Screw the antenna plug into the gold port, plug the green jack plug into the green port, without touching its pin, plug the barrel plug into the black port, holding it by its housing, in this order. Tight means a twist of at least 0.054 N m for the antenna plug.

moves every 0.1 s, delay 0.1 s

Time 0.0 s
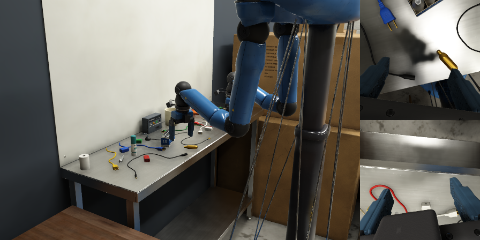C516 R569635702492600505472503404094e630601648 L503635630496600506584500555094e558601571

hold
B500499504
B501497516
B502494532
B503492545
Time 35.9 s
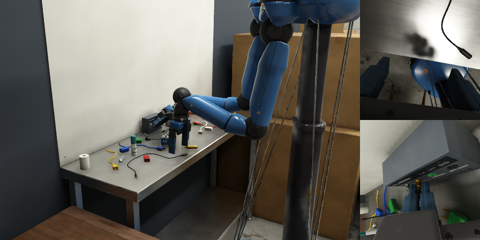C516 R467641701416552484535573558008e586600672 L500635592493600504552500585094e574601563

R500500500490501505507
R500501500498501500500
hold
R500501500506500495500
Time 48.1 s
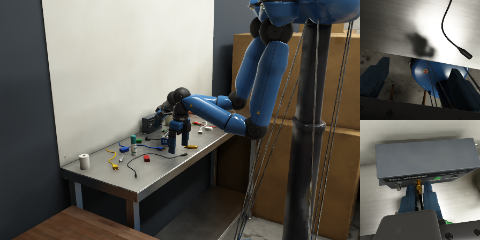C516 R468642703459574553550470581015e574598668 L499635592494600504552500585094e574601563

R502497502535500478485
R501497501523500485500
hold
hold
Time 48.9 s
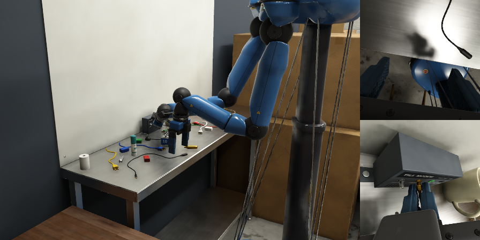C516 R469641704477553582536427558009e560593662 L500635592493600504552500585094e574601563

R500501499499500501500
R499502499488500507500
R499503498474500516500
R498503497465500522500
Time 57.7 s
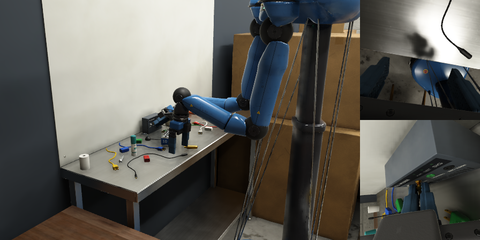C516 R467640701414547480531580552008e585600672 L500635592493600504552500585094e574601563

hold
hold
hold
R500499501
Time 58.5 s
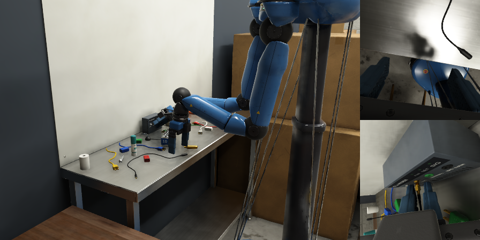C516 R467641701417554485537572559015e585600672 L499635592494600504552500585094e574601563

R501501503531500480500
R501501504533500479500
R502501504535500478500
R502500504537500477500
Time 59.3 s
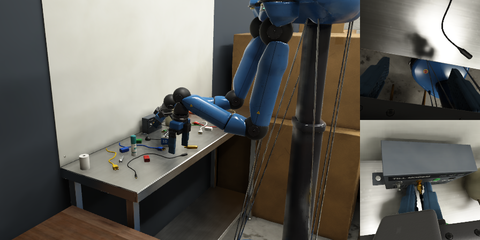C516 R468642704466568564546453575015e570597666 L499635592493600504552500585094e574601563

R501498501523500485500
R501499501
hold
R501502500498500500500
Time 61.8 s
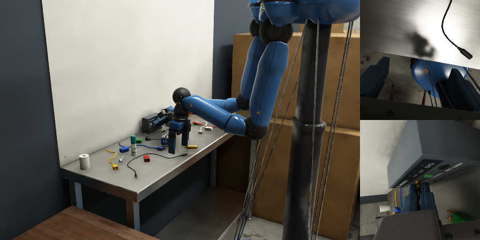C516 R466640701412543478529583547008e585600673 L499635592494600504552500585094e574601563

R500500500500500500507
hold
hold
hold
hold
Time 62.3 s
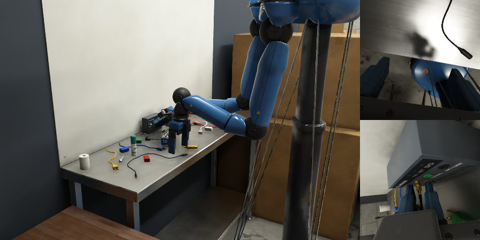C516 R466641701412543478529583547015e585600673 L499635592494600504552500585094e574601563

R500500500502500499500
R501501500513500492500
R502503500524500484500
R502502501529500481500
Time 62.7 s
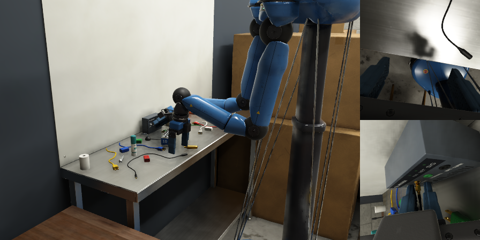C516 R467641701415549482534577554015e585600673 L499635592494600504552500585094e574601563

R501501502531500481500
R501501503532500481500
R502501504534500479500
R502500505533500479486
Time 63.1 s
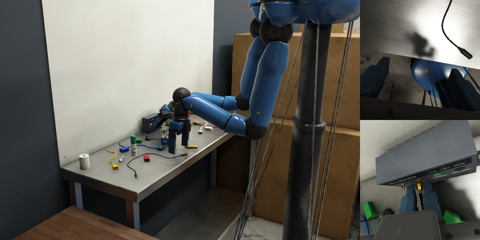C516 R467642701433574511550533580015e583600670 L499635592494600504552500585094e574601563

R501499503522500486500
hold
hold
R501499501500500500500
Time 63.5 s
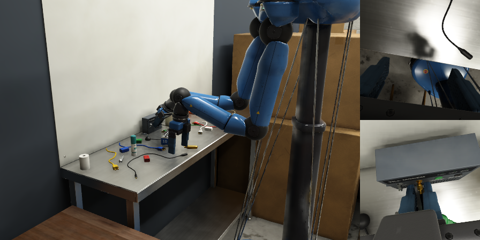C516 R468642703449578536553495585011e577599669 L499635592494600504552500585094e574601563

R500500500
R500500499499500501500
R499499499493500505500
R499500499486500509500
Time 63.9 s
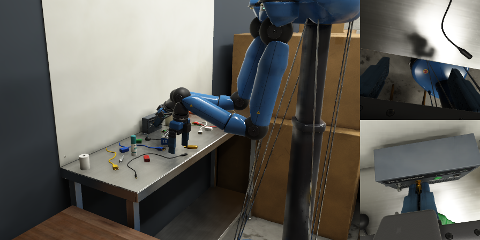C516 R468642703449578536553495585008e577599669 L499635592494600504552500585094e574601563

R499500498482500512500
R499500498479500513500
R499499498478500513500
R499499498478501513500
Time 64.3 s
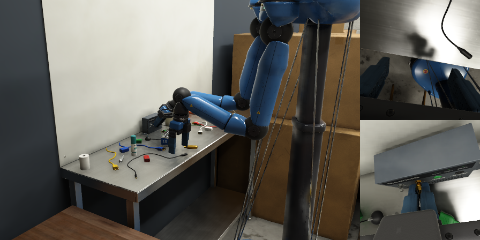C516 R467642702436575515550526582008e581600670 L500635592494600504552500585094e574601563

R499499499480502512500
R500499499483501511500
R500499500490501507500
hold
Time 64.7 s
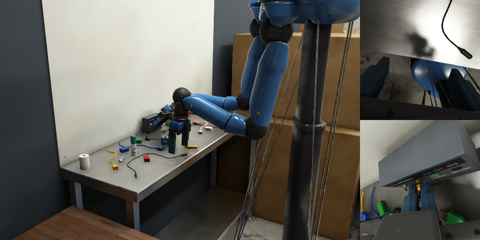C516 R467641701422563494542559569009e585600671 L499635592494600504552500585094e574601563

hold
R501500500500500500510
R501500500500500500506
hold
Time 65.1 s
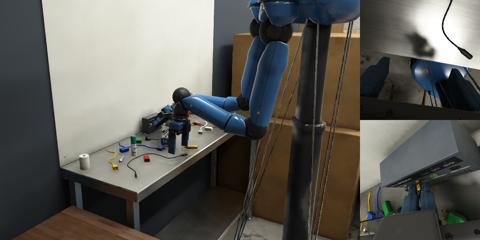C516 R467641701421561493541562567008e585600671 L499635592494600504552500585094e574601563

hold
hold
hold
R502491500 L501495494501499503500
R506481501501500498503 L503489485501496506500
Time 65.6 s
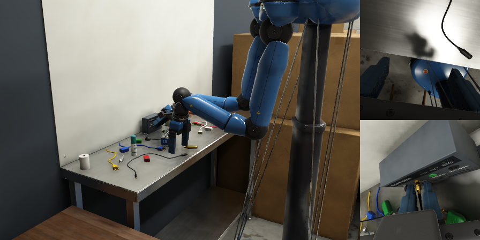C516 R467641701421561493542562567014e585600671 L499635592494600504552500585094e574601563

R517472508505500488500 L508483471501492509500
R530464517509501477508 L512478458502488512500
R541466529512502471500 L514478448502485512500
R545473539513502470510 L515480443502483509500
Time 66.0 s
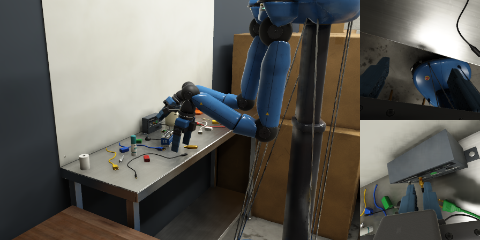C516 R474630705433575498552548571018e584600672 L502628580480598505542504591094e585602558

R545480545512502474500 L516484442500481505500
R545485547510501479503 L517488442499480501500
R544490548508499485500 L518491441497480499500
R543493548507498490500 L519493439496481498500
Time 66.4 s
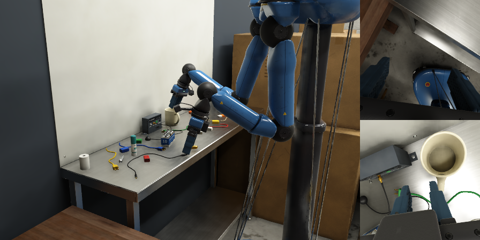C516 R494620724466593514565513575031e577598678 L510620554471596499514505599094e598601559

R543494548506497495500 L519494441496483498500
R542496548505497497500 L518495447497486499500
R542501548505497497500 L513496461498491500500
R541504548505497496500 L507498475498495501500
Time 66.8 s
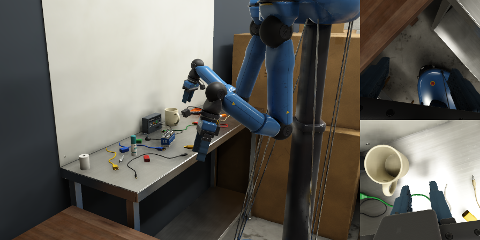C516 R513618745473594521563500578031e580598683 L518617529474596488489509599094e597601563

R540506547505498494500 L502499488
R538508543504499493500 L500500497499499500500
R529508531503500494500
R518505519503500496500 L500500500
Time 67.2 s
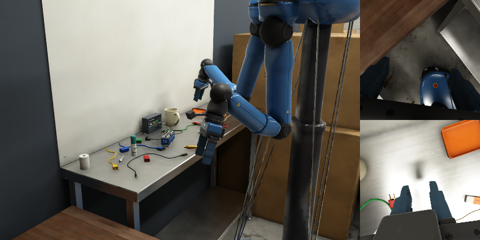C516 R531620765480594526560491580031e583597688 L520617523473595486484510598094e597601564

R509502509
hold
hold
hold
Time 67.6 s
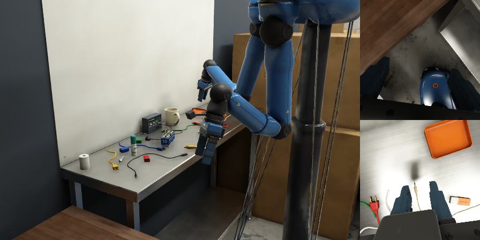C516 R536622770483594529559487580031e583597690 L520617523473595485484511598094e597601564

hold
B498496500
B495489500
B491480501
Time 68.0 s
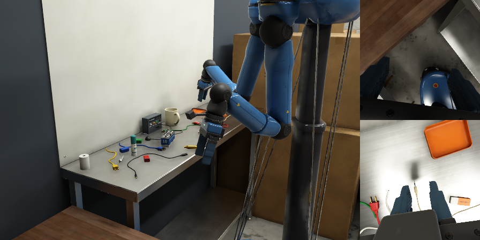C516 R536622770483594529559486579031e584597690 L520617523473595486484510598094e597601565

L502498503500500500500 B488473501
B485468501
B483464500
B482462501
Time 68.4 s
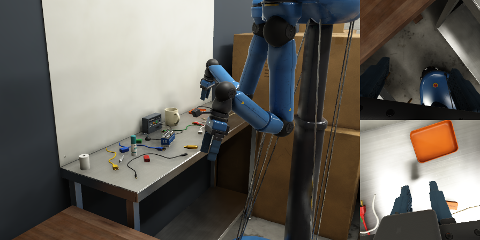C516 R541622781483594529559486580031e590597701 L527617533474595486484510598094e603601575

B482461501
B483462501
B484465501
B486470501
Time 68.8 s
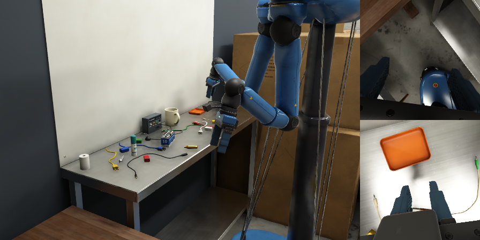C516 R551622797483594529559486580031e600597717 L537617550474595486484510598094e613601591

B488475500
B492482500
B495489500
hold
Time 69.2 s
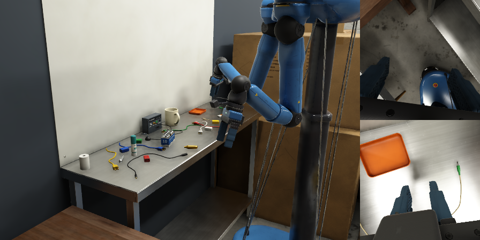C516 R558622808483594528559487580031e606597728 L544616561473595485484511598094e620601602

hold
hold
hold
hold
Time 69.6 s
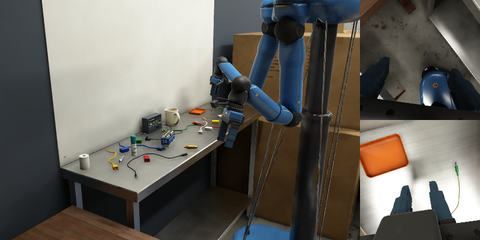C516 R558622808483594529559486580031e606597729 L544617561474595486484510598094e620601603

hold
hold
hold
hold
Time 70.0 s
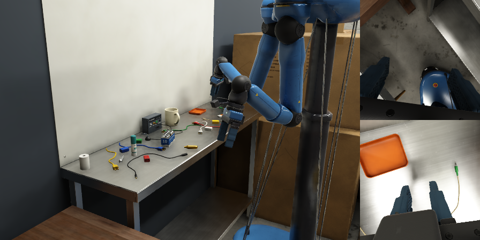C516 R558622809483594529559487580031e606597729 L544617561474595486484510598094e620601603

R503503504499500499500
R507507511
R514512521498500498500
R521516530496499496500
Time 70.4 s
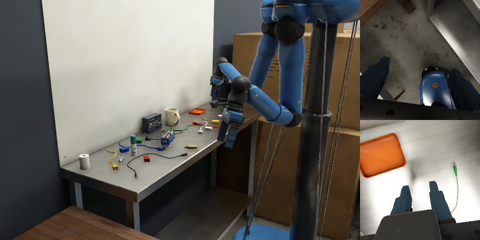C516 R559623811484595528559487580031e606597730 L544617561474595486484510598094e620601603

R524520535495499495500
R524523535494499494500
R522526530489499493500
R519528523486499492500
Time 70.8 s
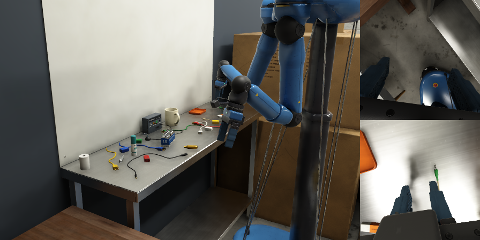C516 R569632825490598520556489582031e605592742 L544617561474595486484510598094e620601603

R513522514488499493500
R507514506491500496500
R503506502495500498500
hold
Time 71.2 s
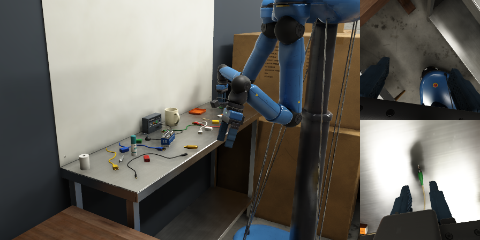C516 R575642832499600501555500584031e603583756 L544617561474595486484510598094e620601603

R500499499
hold
R500501500501500500495
R500504501
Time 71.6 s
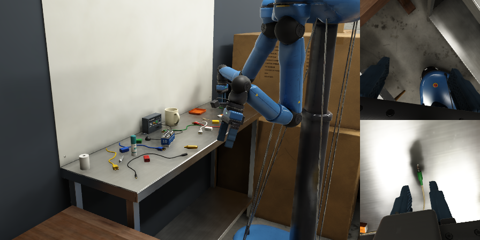C516 R575643832500600500555500584031e602582757 L544617561474595486484510598094e620601603

R499508501500500500486
R499513502
R499517502
R499515501
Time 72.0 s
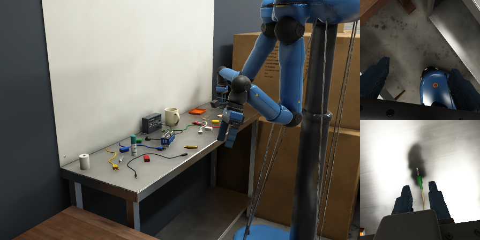C516 R575646833500600500555500584022e602582758 L544617561474595486484510598094e620601603

R499510500
R500506500
R500504500
R500502500
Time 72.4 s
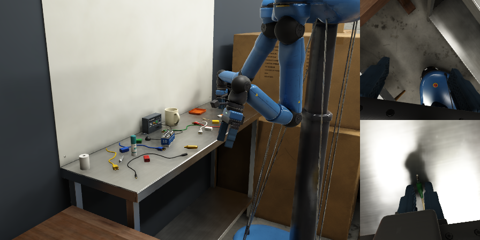C516 R575652833500600500555500584017e602581759 L544617561474595486484510598094e620601603

hold
R500501500500501500500
R500501500500501500483
hold
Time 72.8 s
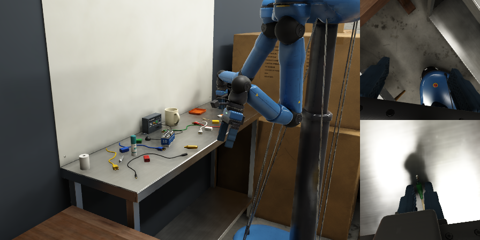C516 R575652833500600500555500583017e602581759 L544617561474595486484510598094e620601603

hold
hold
hold
hold
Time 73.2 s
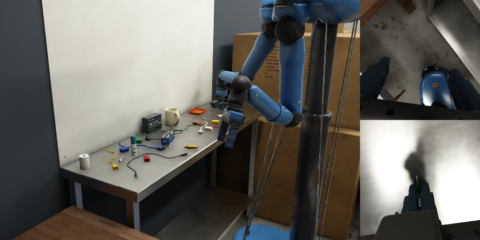C516 R575652833500600500555500583007e601581759 L544617561474595486484510598094e620601603

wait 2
R501494499
R501484497501500501500
R499472491504500502500
R498463483506500503500
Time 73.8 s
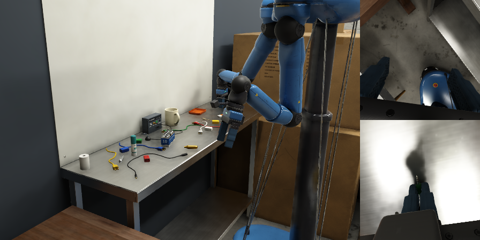C516 R575649832499600501555499583007e602582757 L544617561474595486484510598094e620601603

R496460473507499504500
R494460466508499504500
R492464460508500504500
R490469458507500504500
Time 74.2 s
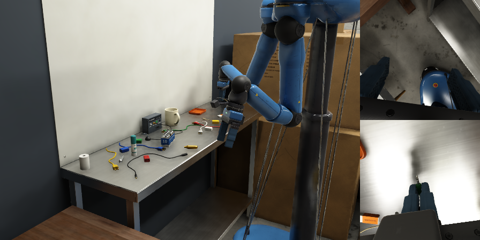C516 R573632822494599513555493583007e606592742 L544617561474595486484510598094e620601603

R487472456505499505500
R484473455505499505500
R481475455505500505500
R478477455504499506500
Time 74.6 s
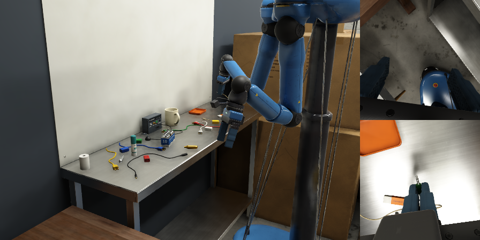C516 R568618802487596523555488582007e609598726 L544617561474595485484510598094e620601603

R475480455503499507500
R472482456503499507500
R469485455501498507500
R466488455498498507500
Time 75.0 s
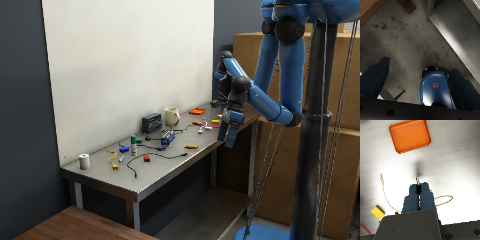C516 R557609783477593529556488582007e612600715 L544617561474595486484510598094e620601603

R465492456497498507500
R464495456496498507500
R463498455495498505500
R463500456494498504500
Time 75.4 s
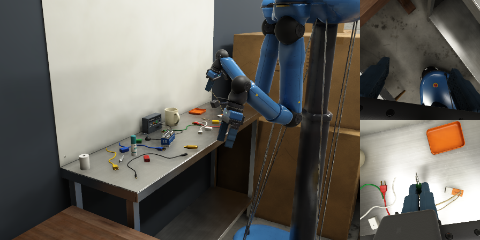C516 R542605763467591525555496584007e612601711 L544617561474595486484510598094e620601603

R462502457494498502500
R461505457494498500500
R461507458494499498500
R461509460495499497500
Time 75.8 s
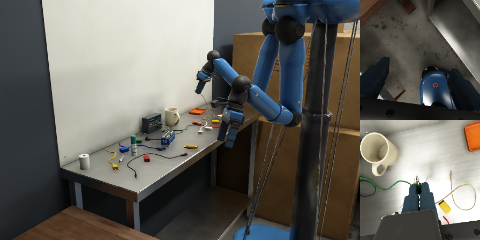C516 R526606744465592517553504585007e606600710 L544617561474595486484510598094e620601603

R460510462497499497500
R459511463499500498500
R458512464501500499500
R458513466502500500500
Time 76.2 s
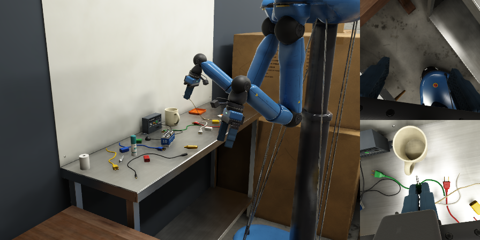C516 R509610727469594513553505585007e594597708 L544617561474595486484510598094e620601603

R459513468503500501500
R462512471504500502500
R471509478504500502500
R481505486
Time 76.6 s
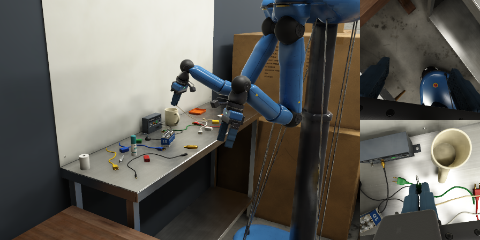C516 R491616713469593518553501585007e583593704 L544617561474595486484510598094e620601603

R491502493501500500500
hold
R500500500
R500500500
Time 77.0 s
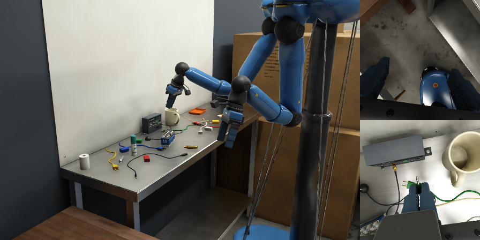C516 R486618709468593520553499585007e579591702 L544617561474595486484510598094e620601603

hold
R498504499499500499500
R496509498498500497500
R492516496497500495500
